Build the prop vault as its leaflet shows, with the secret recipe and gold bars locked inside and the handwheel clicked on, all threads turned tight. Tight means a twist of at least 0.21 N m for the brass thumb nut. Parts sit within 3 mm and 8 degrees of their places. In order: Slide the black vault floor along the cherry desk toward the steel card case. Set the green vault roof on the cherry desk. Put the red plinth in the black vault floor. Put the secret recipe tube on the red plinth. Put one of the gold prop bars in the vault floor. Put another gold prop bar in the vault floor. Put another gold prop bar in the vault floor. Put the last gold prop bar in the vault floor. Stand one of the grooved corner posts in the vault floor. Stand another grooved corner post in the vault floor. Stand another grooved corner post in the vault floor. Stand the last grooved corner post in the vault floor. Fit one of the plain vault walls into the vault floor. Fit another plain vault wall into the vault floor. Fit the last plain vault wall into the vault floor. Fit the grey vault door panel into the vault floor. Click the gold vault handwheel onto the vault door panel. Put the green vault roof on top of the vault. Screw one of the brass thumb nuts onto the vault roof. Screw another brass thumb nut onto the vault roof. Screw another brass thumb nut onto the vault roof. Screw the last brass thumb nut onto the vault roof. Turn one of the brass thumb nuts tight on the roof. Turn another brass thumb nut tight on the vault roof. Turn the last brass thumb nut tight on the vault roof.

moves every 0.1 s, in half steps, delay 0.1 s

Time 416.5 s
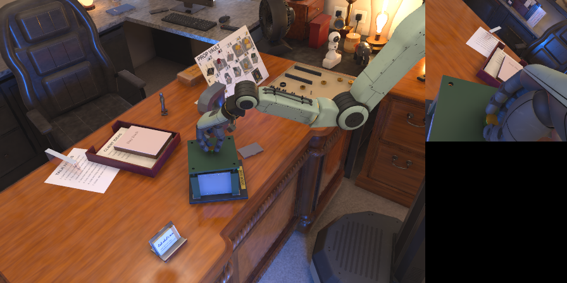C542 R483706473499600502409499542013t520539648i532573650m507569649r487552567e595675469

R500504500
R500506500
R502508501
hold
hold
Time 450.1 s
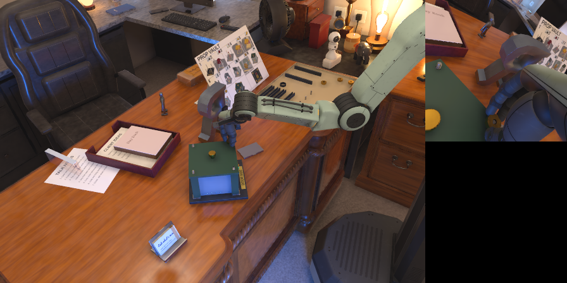C542 R499715490500600500471500596017t516536648i531571650m509574650r487551568e596676469

Rt500499500i500501500
Rm500500499
Rt500497500i499502500m500503500
R500500500500500500500t502493500i499509500m500508500r500499503
Ri499512499m500509500r500498507
Rt503496501i499512500m500506500r500497508
Rt502500501i500504500r500498508
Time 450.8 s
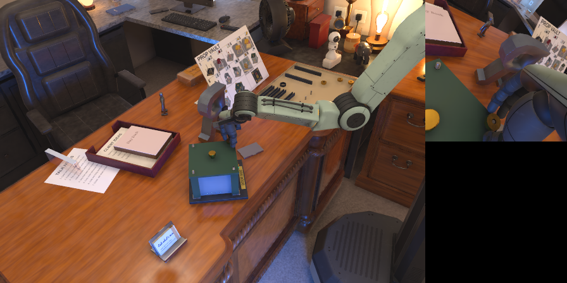C542 R499715490500600500471500596033t517529648i531581650m509582650r487550571e596675469

Ri500499500
R500498500r500500503
R500488500i500498500
R502476501r500500501
R506474506
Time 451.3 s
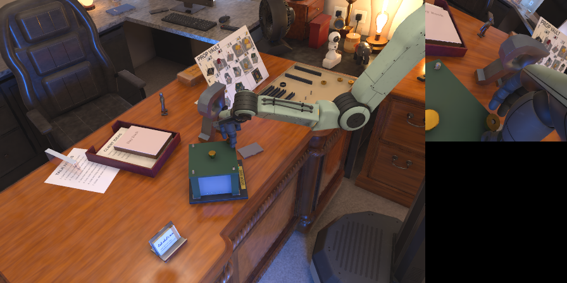C542 R499714490500600500471500596036t519529649i530584649m509584650r487548579e596675469

R513480514
R528486533
R544488553
R559492568
R566494576
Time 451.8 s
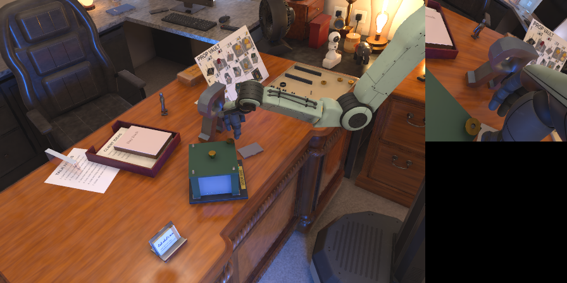C542 R505709497500600500471500596036t519529649i530584650m509584650r487548579e600678471

R568498580
R570500581t500499500
R571502579
R569500578
R568500580
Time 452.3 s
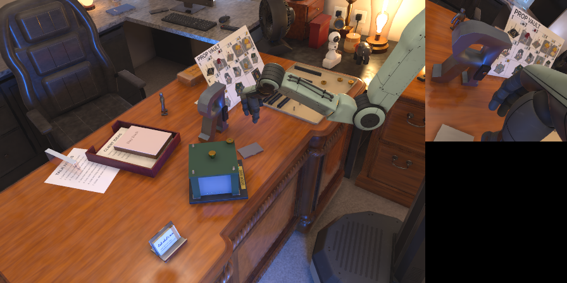C542 R523708516500600500471500596036t519528649i530584650m509584650r487548579e616684478

R568500580
R568500580
R570500581i500501500
R568500580
R568500580
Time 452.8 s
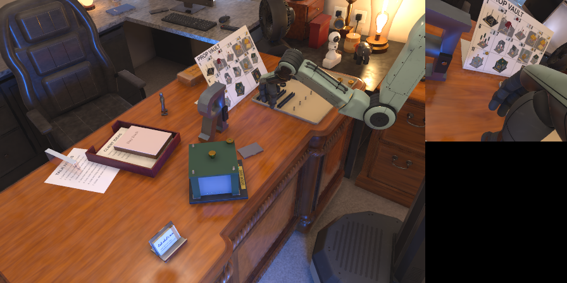C542 R544708541500600500471500596037t519528649i530584650m509584650r487548579e628687481

R568500580
R569500578
R569500578
R570500581
R570500581
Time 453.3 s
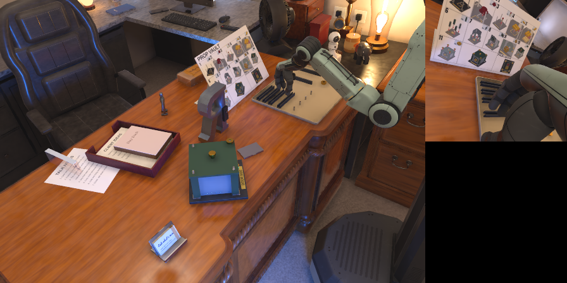C542 R561708560500600499471500596037t519528649i530585650m509584650r487548579e635688484

R568500580
R568500580
R568498580
R569500578
R569500578
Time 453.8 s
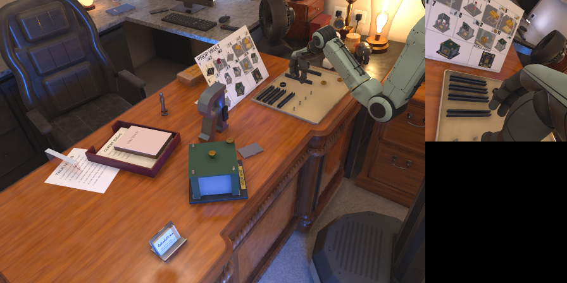C542 R583708584500600499471500596037t519528649i530585650m509584650r487548579e636687490

R569500578
R568498580
R568498580
R568500580t500499500m500501500
R568502580
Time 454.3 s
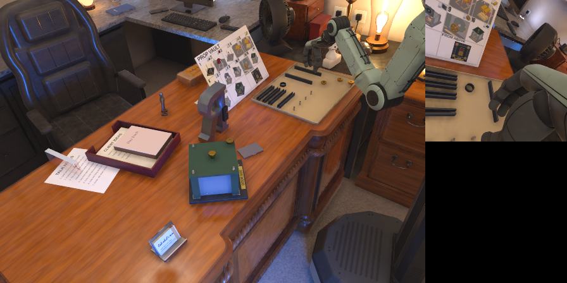C542 R602708606500600499471500596037t519528649i530585650m509584650r487548579e638684503

R569508578
R565520574
R558536565
R546558554
R535574541
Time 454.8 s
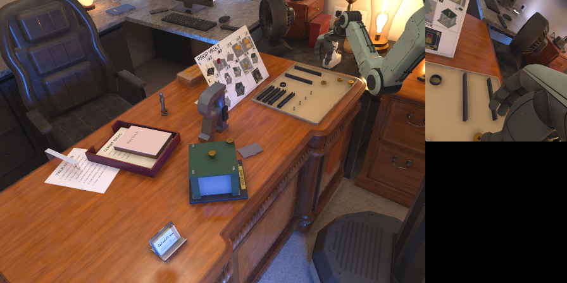C542 R620713626500600499471501596038t519527649i530585650m509585650r487548579e643679517

R521578525
R510572510
R503554504
R498538499
R498530499
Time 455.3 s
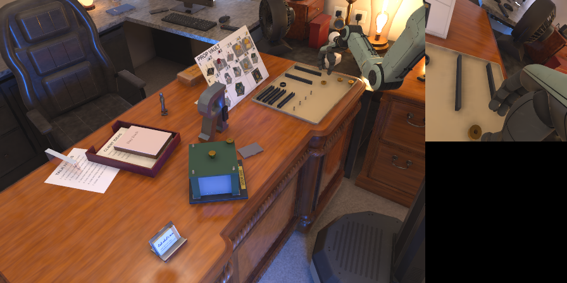C542 R626731633500600499471501596038t519527649i530585650m509585650r487548580e645677520

R499526497
R499516497
hold
hold
hold
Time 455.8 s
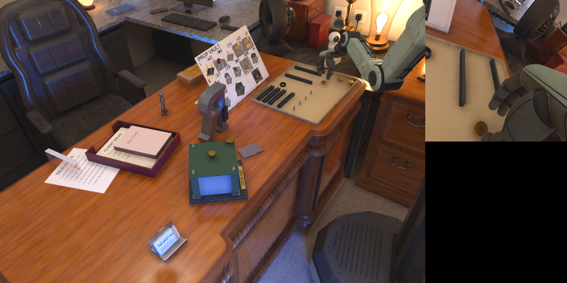C542 R626737633500600500471500596038t519527649i530585650m509585650r487548580e645678519

R500514500
R498528499
R498538499
R500540500
R501532498
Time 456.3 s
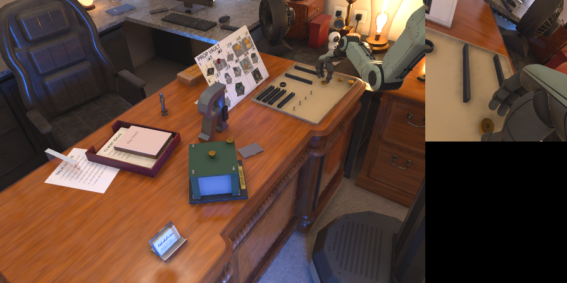C542 R626743633500600500471500596038t519527649i530585650m509585650r487548580e644678520

R500522500500502500500
R500512500
hold
hold
Rt500504500i500498500m500497500
Rt500506500i500496500m500495500
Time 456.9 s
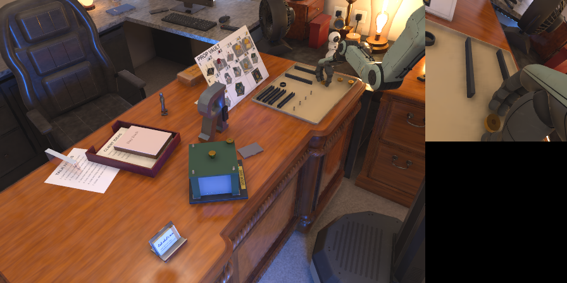C542 R626747633500600500472500596039t519527649i530585650m509585650r487548580e644677520

hold
Rt500507499i500496500m500495500
Rt500506499i500496500m500495500
Ri500496500m500495500
Rt500505500i500496500m500495500
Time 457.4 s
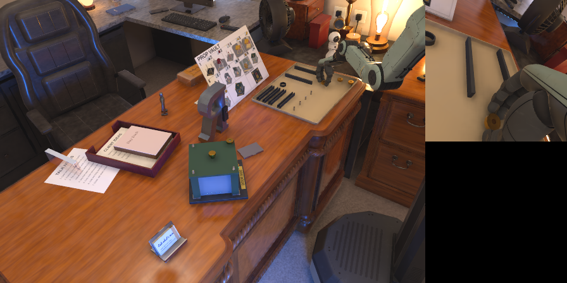C542 R626747633500600500472500596026t519532649i530578650m509577650r487548580e644677520

Ri500496500m500495500
Rt500504500i500496500m500495500
Rt501500500i500496500m499500500
Rt501505499i500499500m499498499
Rt501510498i500498499m499496498r500501498
Rt501515496i499496498m500494497r500500496
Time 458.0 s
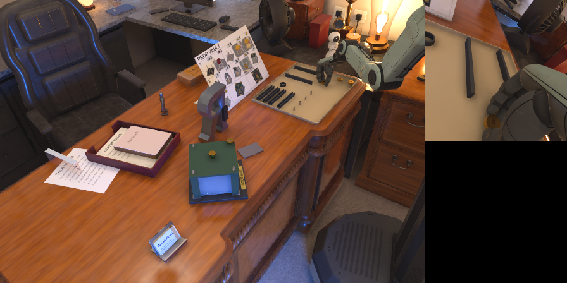C542 R626747633500600500472500596021t519534649i531574650m508573650r487548579e644677520

Rt501515496i499495498
Ri499494498m500494497r500500497
Rm500494498r500500497
Rr500500497
Rr500500497
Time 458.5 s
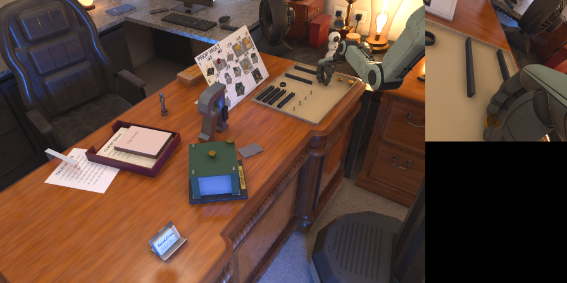C542 R626747633500600500472500596018t519536649i531574650m508572649r487549574e644677520

Rr500501497
R500492500
R500478500r500501497
R500462500
R500448500
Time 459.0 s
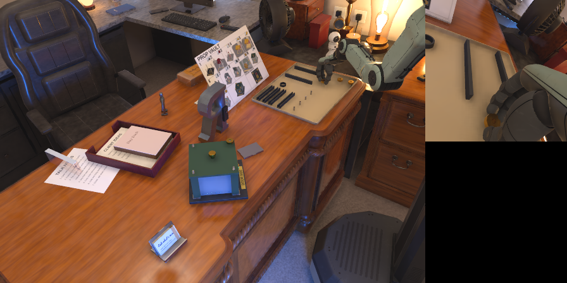C542 R626744633500600500472500596018t519536649i531574650m508573650r487550570e644678520

R498430499r500501498
R496412498
R493404492500496500500
R487404482500492500500
R478414465498488499500
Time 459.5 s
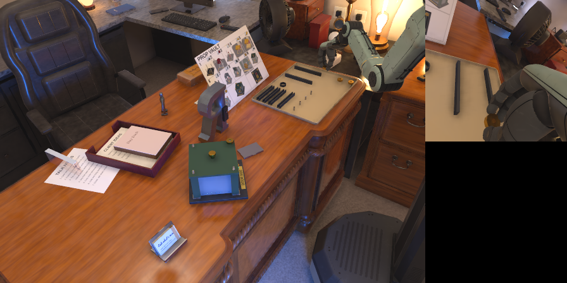C542 R625725632500600501471499596018t519536649i531574650m508573650r487551567e644678519

R468428451497484501500
R456448438497480501500
R447466426498476499500
R441482416498472499500
R440492413497472501500
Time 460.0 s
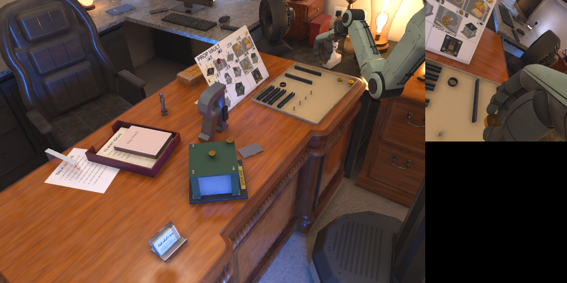C542 R615707618500600501456499590018t519536649i531574650m508573650r487551567e643681513

R440498413497472501500
R440502413497472501500
R439502410497470501500
R439502410497470501500
R440502413497472501500
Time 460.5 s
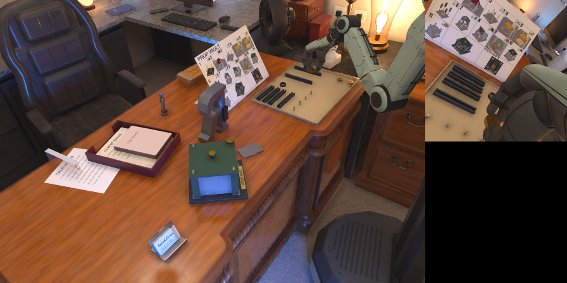C542 R597706592501600501432500573018t519536649i531574650m508573650r487551567e641686499

R438502412497472501500
R438500412497470501500
R440500413497470501500
R441502411497472501500
R440502413497472501500
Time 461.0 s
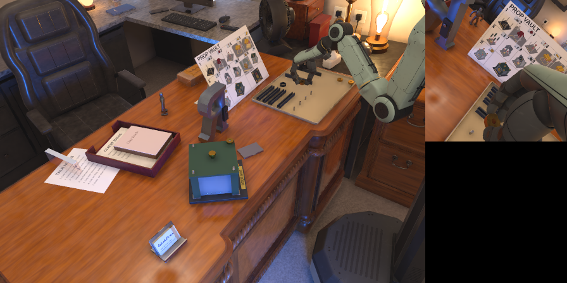C542 R581706569501600500415500553018t519536649i531574650m508573650r487551567e641688488

R438502412497472501500
R440500413499472502500
R441500411499470502500
R441500411497470501500
R440500413497472501500
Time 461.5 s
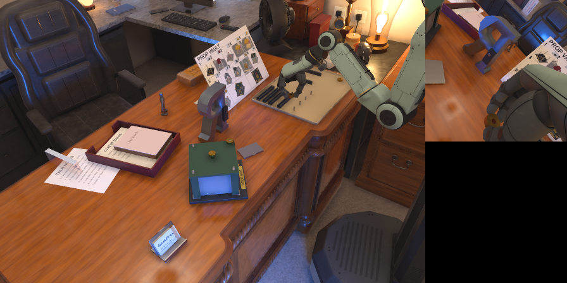C542 R564706545501600501404501529018t519536649i531574650m508573650r487551567e641689481

R438500412497472501500
R438500412497472501500
R440500413499472502500
R440500413499470502500
R439500410497470501500
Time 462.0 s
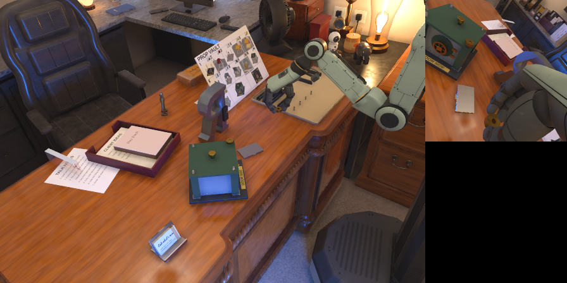C542 R548706521501600501400501503018t519536649i531574650m508573650r487551567e639689480

R438500412497472501500
R440502413496472503500
R440500413496472503500
R441500411497472501500
R438500412499472502500
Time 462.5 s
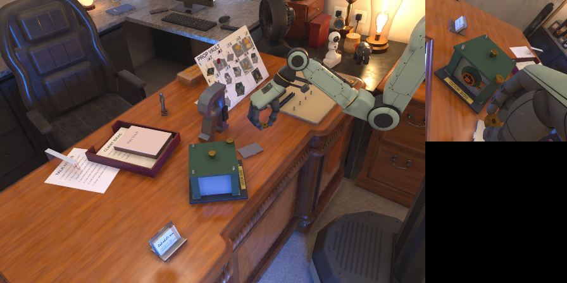C542 R531706498501600500403501476018t519536649i531574650m508573650r487551567e630688480

R438500412499472502500
R440500413497472501500
R440498413497472501500
R441500416499472502500
R444502418499474502500
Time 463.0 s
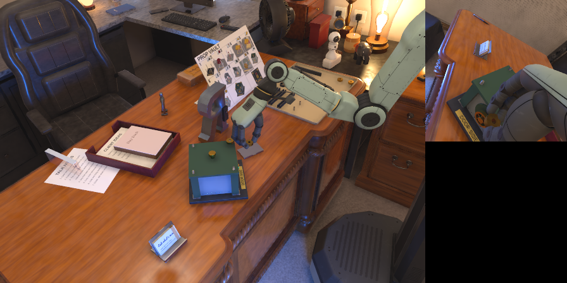C542 R515706474502600500413502452018t519536649i531574650m508573650r487551567e616684479

R448504424497476501500
R453508431497478501500
R463512446499482502500
R475514466499490502500
R486512483499494502500
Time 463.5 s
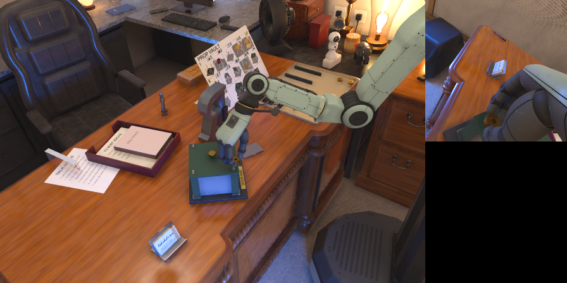C542 R502709457502600501424502435018t519536649i531574650m508573650r487551567e603679475

R495506493
R501502498499500502500
hold
hold
R500504500500500504500
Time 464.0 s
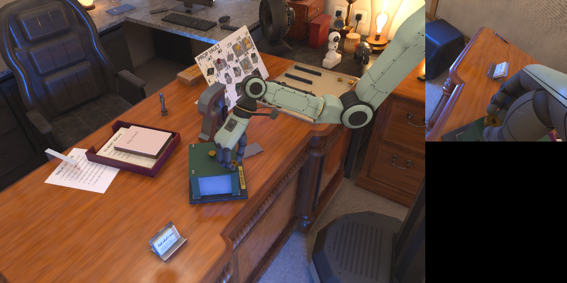C542 R501710455501600500425501434018t519536649i531574650m508573650r487551567e602679475

R500510500502502505500
R500512500501506503500
R500510500499510502500
R500510500500516500500
R500508500500522500500
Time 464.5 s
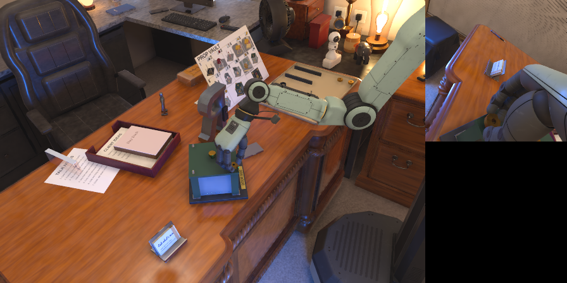C542 R501713455499600500421499439018t519536649i531574650m508573650r487551567e605680474

R502504501500526500500
R503502499500530500500
R503502499502532501500
R503502499502534501500
R503502499500536500500
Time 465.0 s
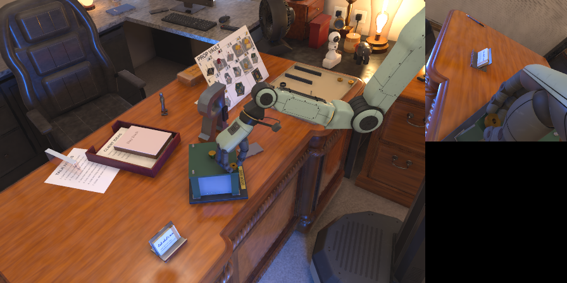C542 R501714456499600501407499462018t519537648i531574650m508573650r487551567e609682472

R503502499500534500500
R501502498500528500500
R503502499500524500500
hold
R501502498501504498500
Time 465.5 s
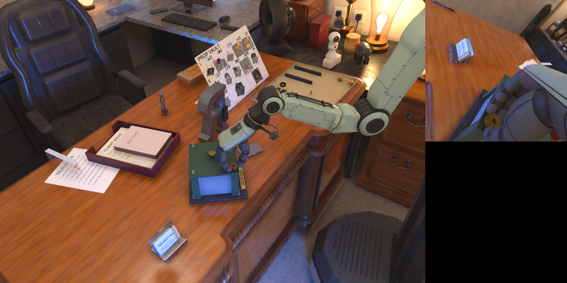C542 R501714455498600501401499488018t518537648i531574650m508573650r487551567e613683470

Rt503512497m499492497r500501500
hold
R500502500t502509498i499495499m500494498
R496502500t500503499i500498499m500498499
R491502500498500499500t499500500i500501500m501501500r500499500
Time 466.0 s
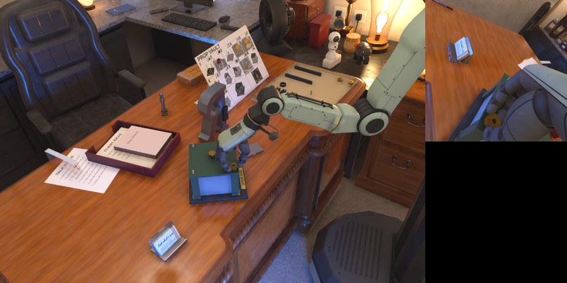C542 R501714455499600501401499489018t519536649i531574650m508573650r487552567e613683470

R486502497t499500500
R481500492498500499500t500501500m500503501
R479500480500498500500t500502499i500502500
R475502471500496500500t502504499i500504500m500504500
R464500474499496502500t503504498i500507500m500508499r500499504
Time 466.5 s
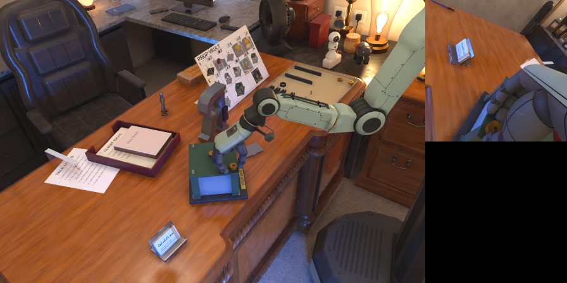C542 R498714453501600500401501488032t516524650i531576649m508575650r487551567e609682469

R454498484499496502500t503504498i500509500m500510499r500499506
R454498509501494503500m500508500r500497508
R464498533t499502499r500499507
R489498546499496502500t496501499r500499506
R511498547500494500500t494499500
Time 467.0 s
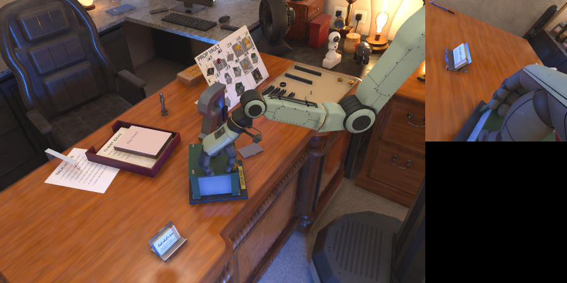C542 R488714453500600500401500484036t524530647i531585649m508586650r487548576e601678469

R530502532500494500500t494495501r500500502
R541502513500496500500t496493502
R541502488500496500500t499492502
R531500469500494500500t500494501
R513500459500494500500t503496501
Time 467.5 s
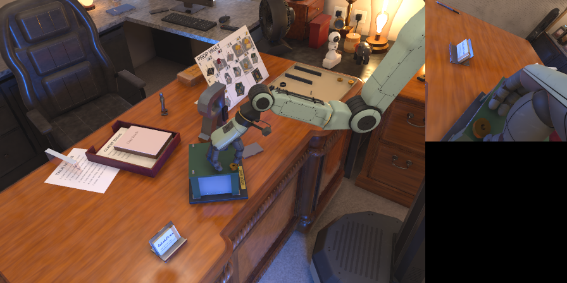C542 R497714457500600500402500480041t515525648i531585649m508586650r487548579e607681471

R492500459500496500500t504500500
R474500468500496500500t504503500
R460498481500496500500t504506500
R457498504500496500500t502509499
R462498525499494502500t499510499
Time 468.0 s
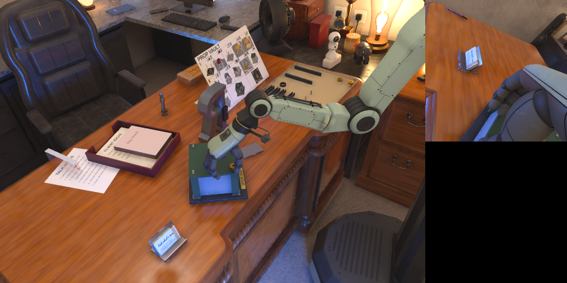C542 R493714449500600500403500476047t523519649i531585649m508586650r487548579e604680468

R481498544t495508499
R504500552500496500500t492503500
R527502539500494500500t492498500
R542502518500494500500t494495501
R541500492500496500500t498495500
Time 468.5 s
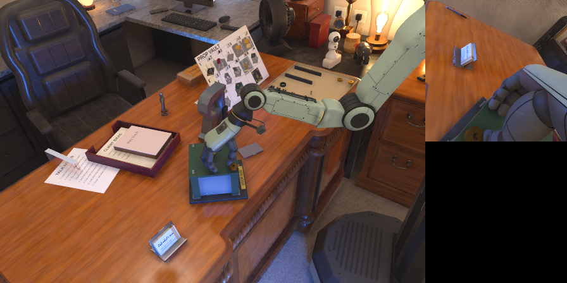C542 R492714458500600500404500471034t517532648i531585649m508586650r487548579e602679472

R531500471500496500500t500494501
R515500460500494500500t503496500
R498502458t506499501
R479500464500496500500t507502500
R463498476500496500500t506507500
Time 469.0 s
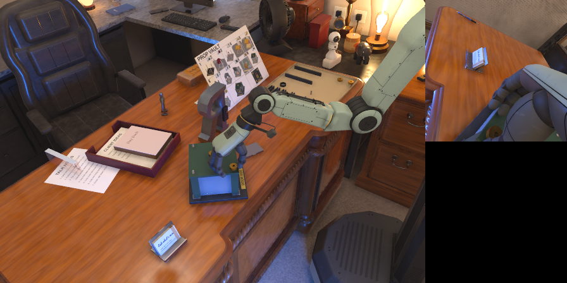C542 R497714450500600500405500467048t517518649i531585649m508586650r487548579e607681470

R454498498500496500500t503510499
R457498520500496500500t500511499
R475498541499496502500t496508499
R498500549499496502500t493503500
R521500541500494500500t493498500
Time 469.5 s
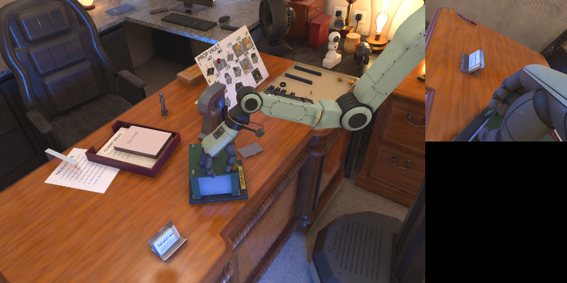C542 R489714453500600500407500464033t525533648i531585649m508586650r487548579e599677471

R538502523500494500500t494494501
R542502498502496501500t497491501
R537502477500496500500t500490501
R521500461500494500500t503491501
R501500455t506496501
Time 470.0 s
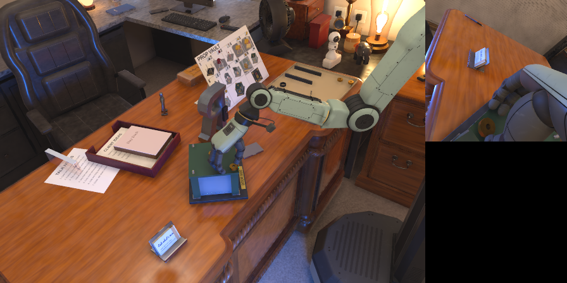C542 R498714455500600500409500460042t513524648i531585649m508586650r487548579e606681472

R482500461501496498500t507500501
R465500472500496500500t506505500
R455498494499496502500t504508500
R457498517500496500500t500510499
R471498537500496500500t496509499
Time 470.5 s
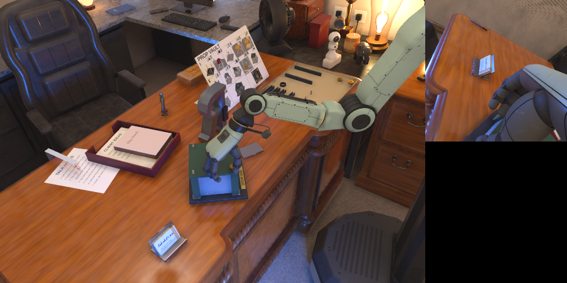C542 R492714448500600500410500456046t528520649i531585649m508586650r487548579e601678470

R490498552499494502500t492507499
R516500545t490500500
R537502529500496500500t491494501
R544502503500494500500t494491502
R539502482500494500500t498489502
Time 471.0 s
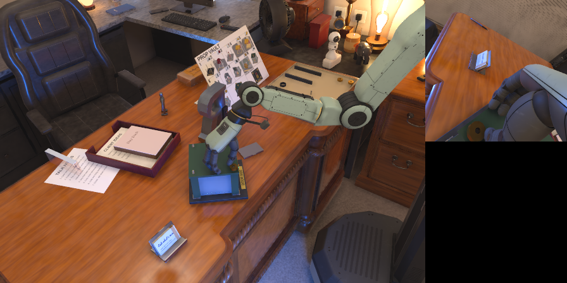C542 R494714457500600500412500452033t516533647i531585649m508586650r487548579e601678473

R524502463501494498500t502491501
R506502455501496498500t505495501
R483500459500496500500t507500500
R467498469500496500500t507505500
R457498491499496502500t504509499
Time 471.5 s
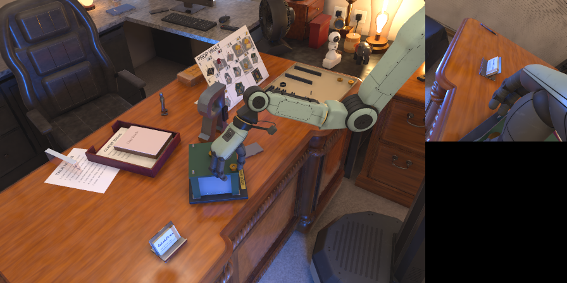C542 R497715448500600501414501448051t519515649i531585649m508586650r487548579e604679471

R455498512499496502500t500511499
R468498535499496502500t496510499
R484498551499494502500t491508499
R510498549t489501500
R532500533500496500500t490494501
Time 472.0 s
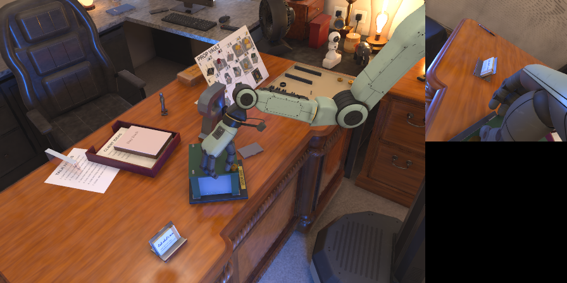C542 R490714453500600500416500445031t523536647i531585649m508586650r487548579e597676473

R544500508502494501500t494490502
R540500485502494501500t498490501
R525500466501494498500t502493501
R509500457t504496501
R488500459498496499500t505501500
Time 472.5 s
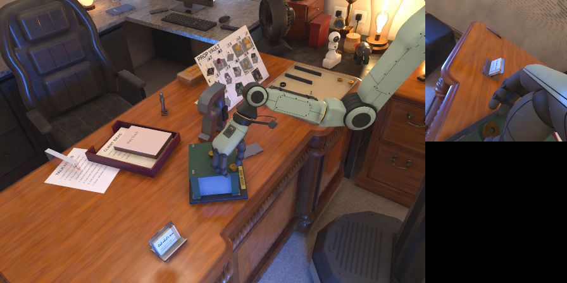C542 R499714452500600501419500441046t514520649i531585649m508586650r487548579e603679473

R471500466500496500500t506506500
R457498486500496500500t503509499
R452498506499496502500t500513499
R463498530499494502500t496511499
R481498549t491508499
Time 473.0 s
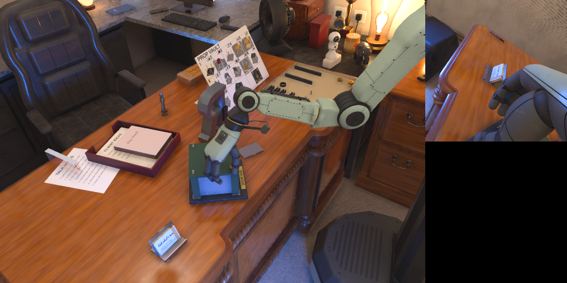C542 R492715446501600500421501438043t531523649i531585649m508586650r487548579e597676471

R501496553501496503500t485505499
R525502543500494500500t485496500
R543504521500492500500t490489502
R549502502t495487502
R539502496t500488502
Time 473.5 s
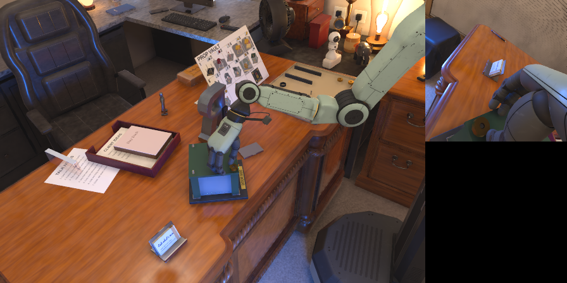C542 R497715456500600500424500435035t513532647i531585649m508586650r487548579e599677475

R518500501500498500500t503493501
R504502505t505500501
R500502504t505502500
Rt504503500
Rt502504500m500498500
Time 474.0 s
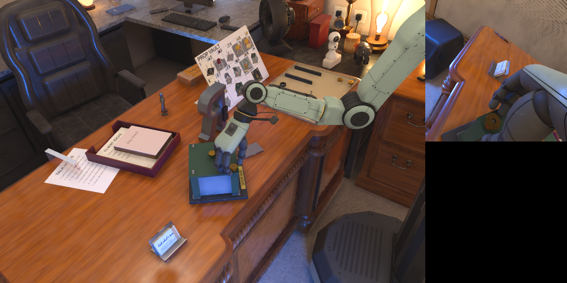C542 R501715456500600500425500434041t518525649i531585649m508586650r487548579e604679475

Rt501506500i500497501m500495500
hold
Rt500505500i500496500m500495500
Rt500505500i500494500m500495500
Ri500494500m500495500
